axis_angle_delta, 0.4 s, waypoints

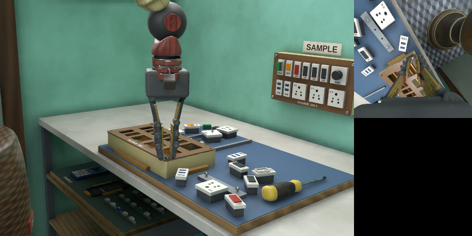R 495 31 84, 1 0 -100, -99 11 -1, 15. Camera 304 -818 380, 24 94 -25, 97 -24 2

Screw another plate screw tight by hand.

position: -0.6 -0.3 0.0; rotation: -0.01 0.00 1.00 57.3; gripper: 0.8
